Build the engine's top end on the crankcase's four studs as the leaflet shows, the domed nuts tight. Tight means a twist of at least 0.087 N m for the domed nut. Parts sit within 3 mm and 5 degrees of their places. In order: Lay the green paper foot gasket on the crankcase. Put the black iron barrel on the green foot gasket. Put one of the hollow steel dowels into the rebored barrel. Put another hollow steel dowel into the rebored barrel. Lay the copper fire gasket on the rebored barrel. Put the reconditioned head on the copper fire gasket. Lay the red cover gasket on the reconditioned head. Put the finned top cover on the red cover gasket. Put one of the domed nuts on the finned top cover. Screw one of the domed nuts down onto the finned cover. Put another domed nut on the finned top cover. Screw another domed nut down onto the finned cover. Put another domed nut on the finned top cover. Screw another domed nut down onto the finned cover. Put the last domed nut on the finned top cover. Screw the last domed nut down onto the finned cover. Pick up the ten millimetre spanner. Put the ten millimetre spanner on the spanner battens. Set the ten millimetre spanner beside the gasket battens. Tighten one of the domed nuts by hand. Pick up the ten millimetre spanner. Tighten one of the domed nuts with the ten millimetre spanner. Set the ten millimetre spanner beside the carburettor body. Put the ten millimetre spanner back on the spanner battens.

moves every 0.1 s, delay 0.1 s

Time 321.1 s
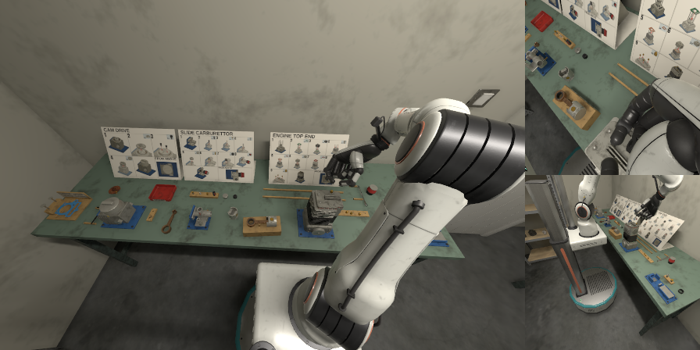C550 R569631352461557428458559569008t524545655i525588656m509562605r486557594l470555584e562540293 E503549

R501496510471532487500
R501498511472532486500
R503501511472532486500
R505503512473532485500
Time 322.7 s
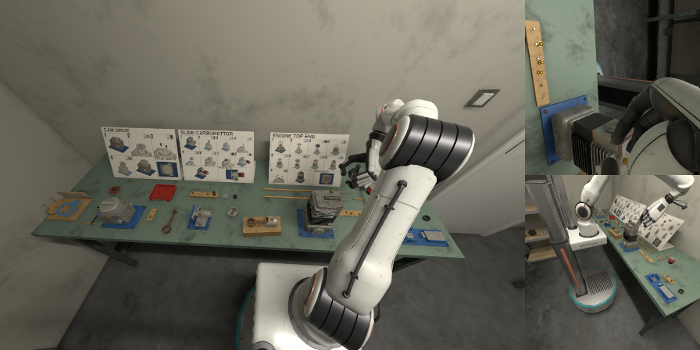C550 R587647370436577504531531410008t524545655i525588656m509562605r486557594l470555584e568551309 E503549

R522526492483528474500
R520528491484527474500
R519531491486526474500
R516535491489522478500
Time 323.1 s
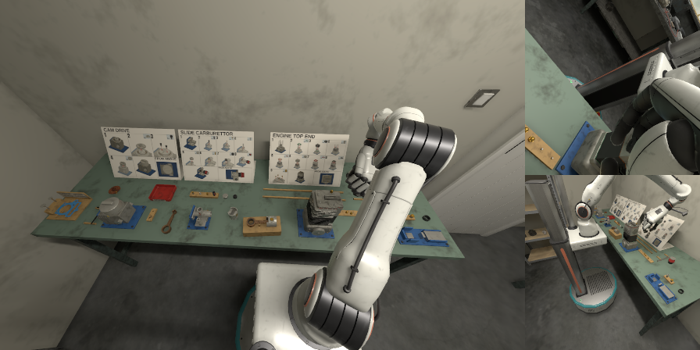C550 R598659368472596503495501400008t524545655i525588656m509562605r486557594l470555584e570556315 E503549

R512538492492517483500
R507542494496510489500
R503543497499504495500
R500543498
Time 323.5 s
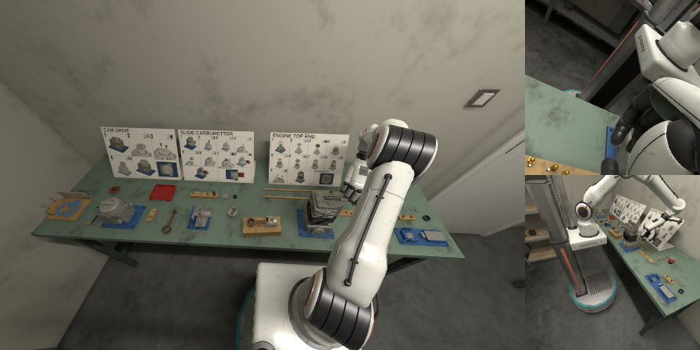C550 R605677364497600494468493405008t524545655i525588656m509562605r486557594l470555584e572564321 E503549

R500541499
R499535499
R499526499
R500513499
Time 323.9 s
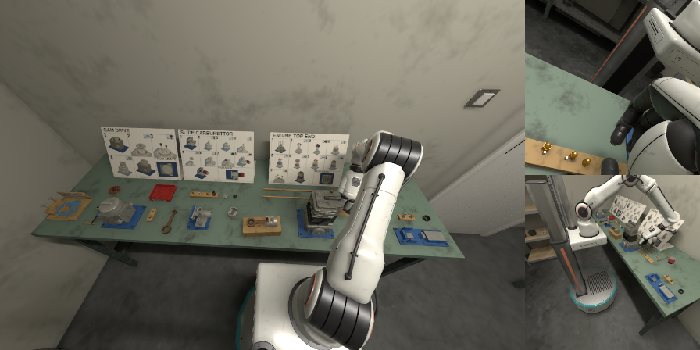C550 R605695364498600493467493406008t524545655i525588656m509562605r486557594l470555584e575573327 E503549

R500503499
hold
hold
hold
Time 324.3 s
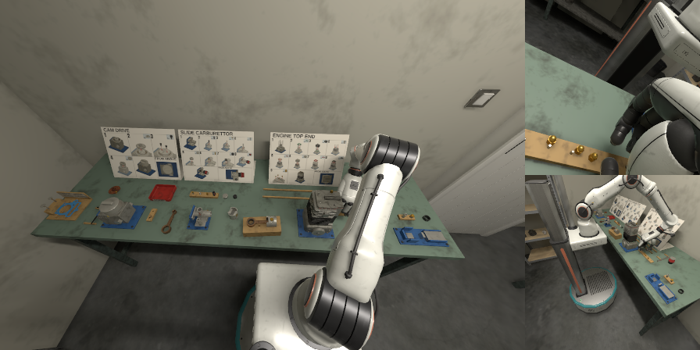C550 R605699364498600494467494406008t524545655i525588656m509562605r486557594l470555584e576575327 E503549

hold
R504505497500498500500
R509511496500497500500
R507514497
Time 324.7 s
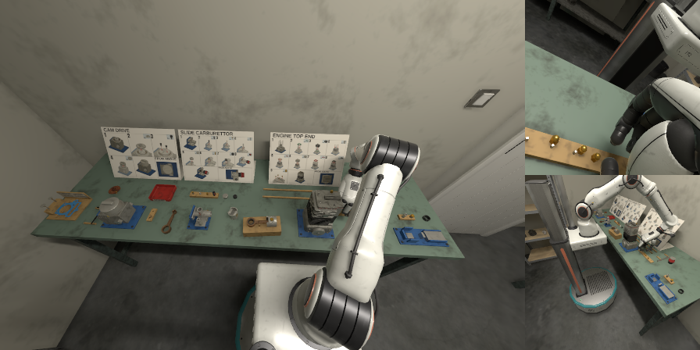C550 R607700364498600494469494405008t524545655i525588656m509562605r486557594l470555584e576575328 E503549

R503512499500499500500
R500510499
R499508499
R499505499
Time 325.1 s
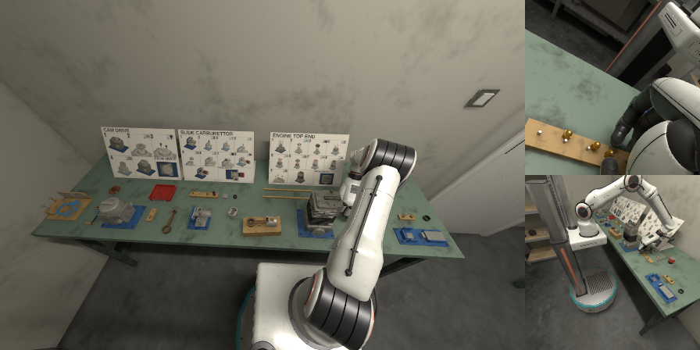C550 R608706363498600494470493405008t524545655i525588656m509562605r486557594l470555584e578579329 E503549

hold
hold
Rt500502500i500498500
R500500500t500505500i500495500
hold
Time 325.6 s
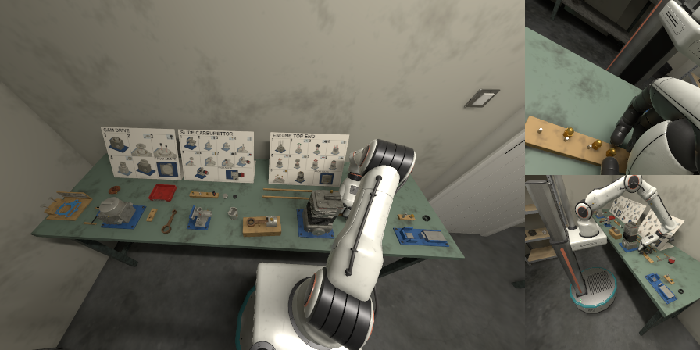C550 R608706364498600494470494405007t524547655i525587656m509562605r486557594l470555584e578580329 E503549

Ri500495500
Rt500503500i500495500
hold
Rt500503500i500495500
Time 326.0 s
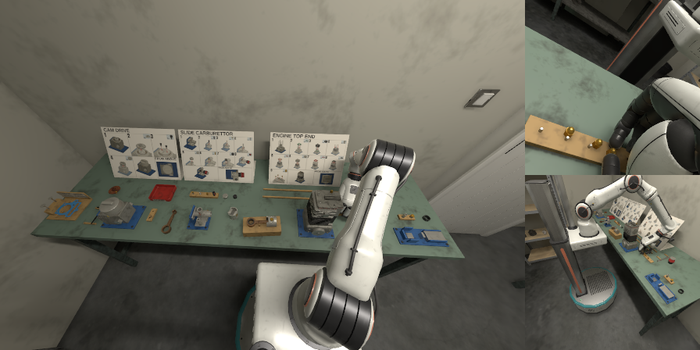C550 R608706364498600494470494405000t524551654i526581657m509562605r486557594l470555584e578580329 E503549

Rt500499500i500499500
Rt501501499i501497498m500500498r500500498l500501498
Rt501502498m500499495r500500496l501500496
R500499499t501504499i501496499r500500496l501501496
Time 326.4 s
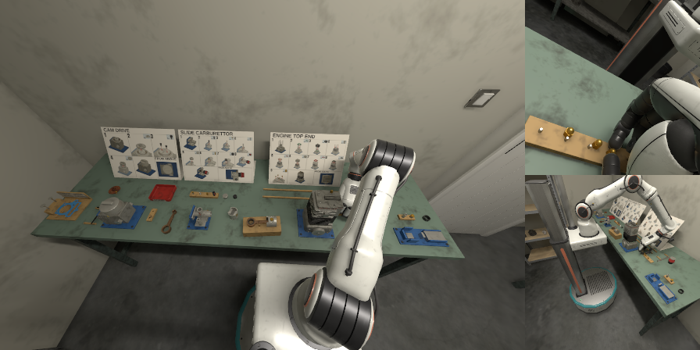C550 R608706364498600494470494405000t524551654i526579656m509562604r486557593l470556583e578580329 E503549

Ri500497499m500500495r500500496l501501496
Rm500500495r500500496l501501496
Ri500497499r500500496l500501497
Rm500500496r500501496l500501497
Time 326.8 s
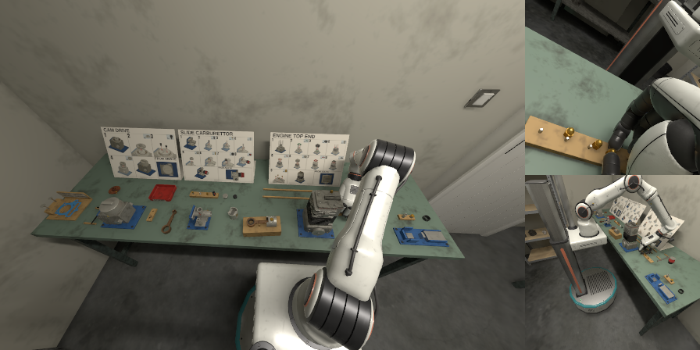C550 R608706364498600494470494405000t524552654i526579656m509561597r486557588l470557578e578580329 E503549

R499498499m500500496r500501496l500501497
R499494499
R500489500t501504498i501496498m500501497r499501497l500501498
R500482500
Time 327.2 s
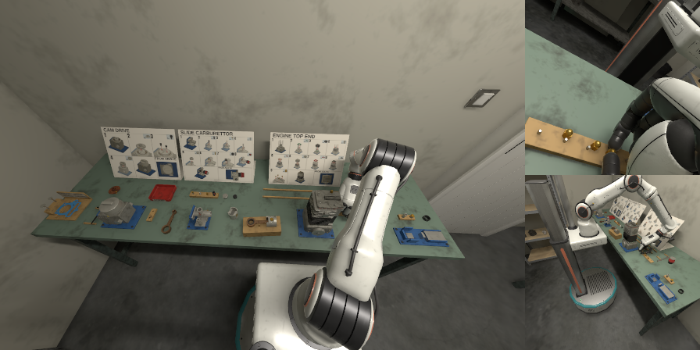C550 R608705364498600494471494405000t524552654i526579657m509561593r486558583l470558575e577579329 E503549

R499475499
R499463499m500501499r500502499
R500454499
R500448500
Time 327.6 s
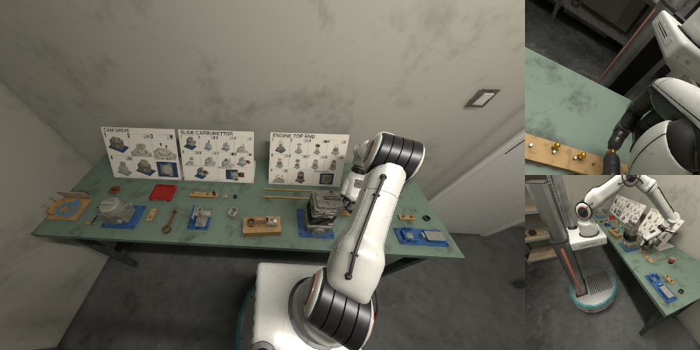C550 R608692364498600495471494405000t525552654i526578657m509563591r486559582l469559574e576573326 E503549

R499447500
R498446499499498500500
R495446498499495500500
R489446496499490500500
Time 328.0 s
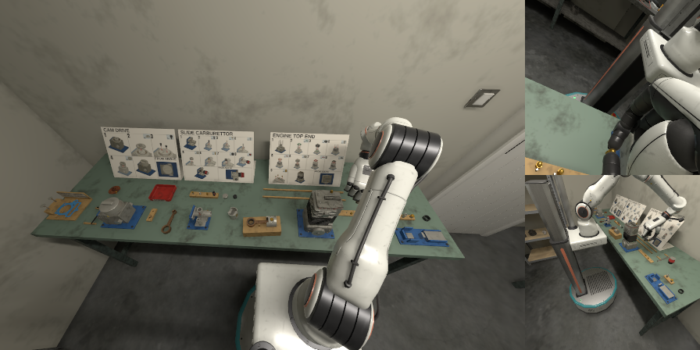C550 R608669364498600495473495404000t525552654i526578657m509563591r486560581l469559574e572562319 E503549

R483448493499484500500
R477452490499477500500
R471457488498471500500
R464465486498465500500
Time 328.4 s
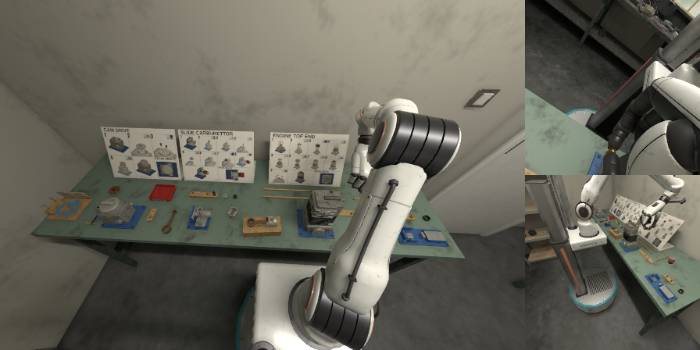C550 R600647360500600496500496400000t525552654i526578657m509563591r486560581l469559574e562549309 E503549

R459475484498460499500
R458487483499458499500
R456495482499456500500
R457499481499456500500
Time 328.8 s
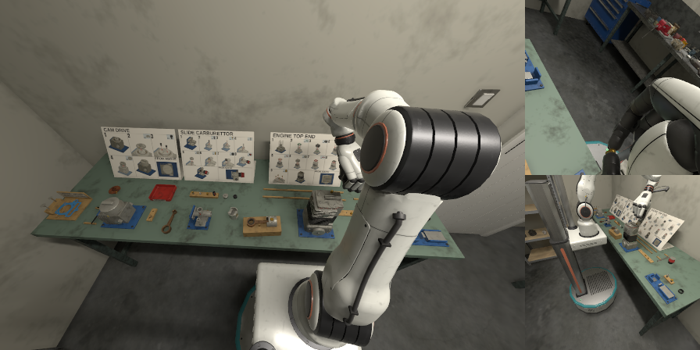C550 R583639354504600496557495418000t525552654i526578657m509563591r486560581l469559574e546536290 E503549

R458499481499457500500
R459499482499459501500
R462499484499462501500
R470499487500470501500
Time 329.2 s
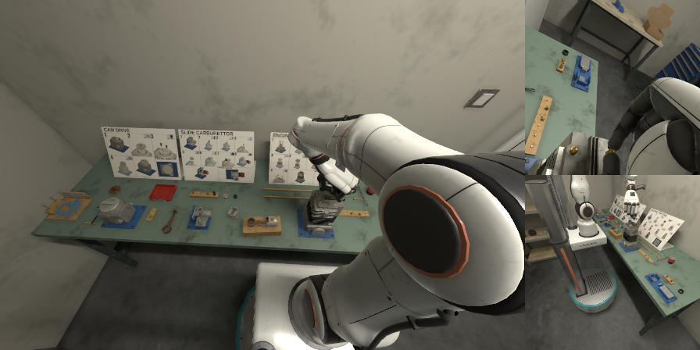C550 R565639346506600498595493469000t525552654i526578657m509563591r486560581l469559574e540530265 E503549

R480499491500479501500
R490500496500490502500
R497500499500497502500
hold
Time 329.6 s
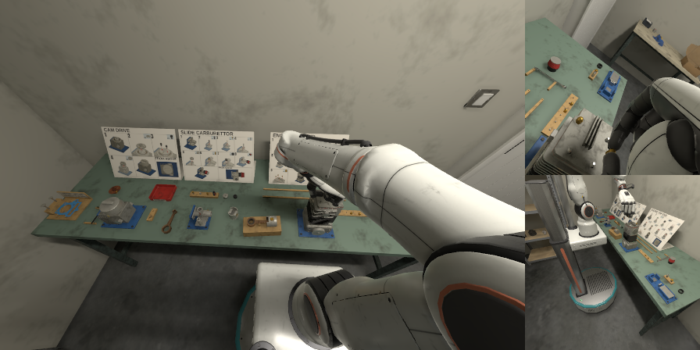C550 R557639343507600500600493496000t525552654i526578657m509563591r486560581l469559574e543531251 E503549

hold
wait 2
R501499500
hold
hold
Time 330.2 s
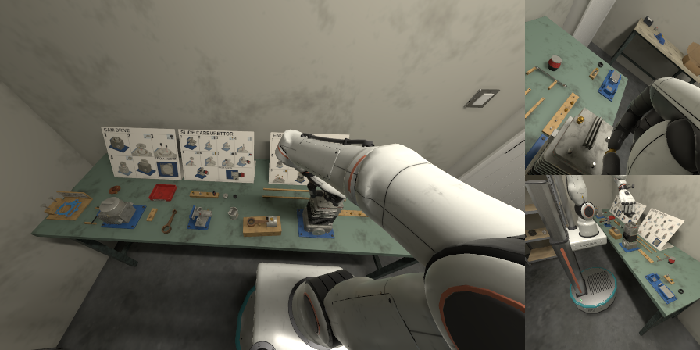C550 R558638343506600500600494496000t525552654i526578657m509563591r486560581l469559574e543531250 E503549

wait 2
R500500500
R499500501 B499499500
R498500501 B499498500
B499497500
R498500501 B499496500
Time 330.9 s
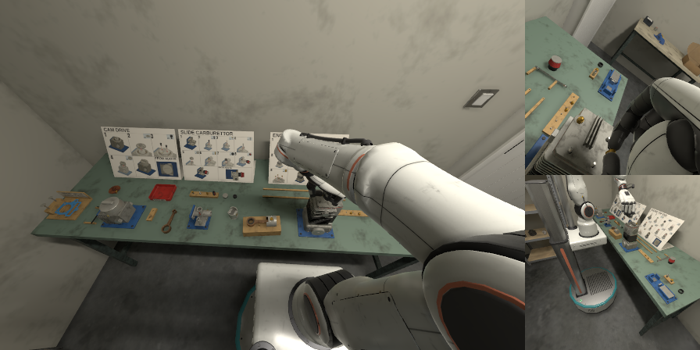C550 R557639344506600500600494496000t525552654i526578657m509563591r486560581l469559574e543531251 E503549

R497500502 B498496500
R496499502 B498496500
R495499502 B498495500
R495500502 B498494500
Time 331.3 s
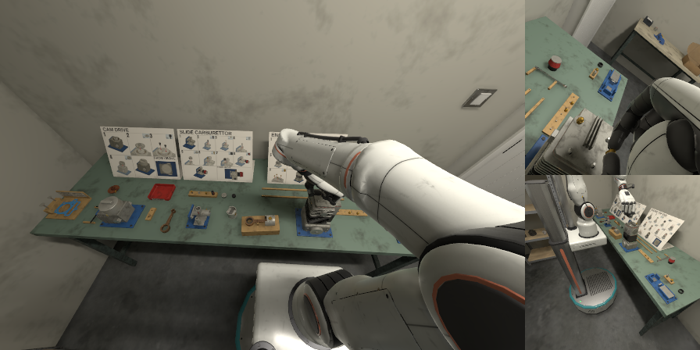C550 R555638345506600500600494495000t525552654i526578657m509563591r486560581l469559574e543531252 E503549

R495500502 B497494500
R494499503 B497494500
R493499503 B497493500
R493500504 B497492500
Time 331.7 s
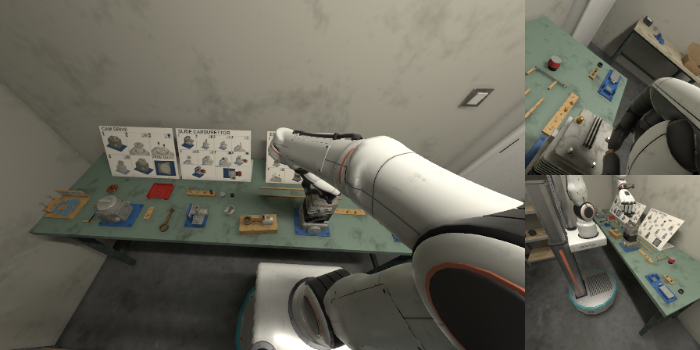C550 R553638346506600500600494495000t525552654i526578657m509563591r486560581l469559574e542530254 E503549

R493500504 B496491500
R492500504 B496491500
R491500504 B496490500
R491500505 B496490500
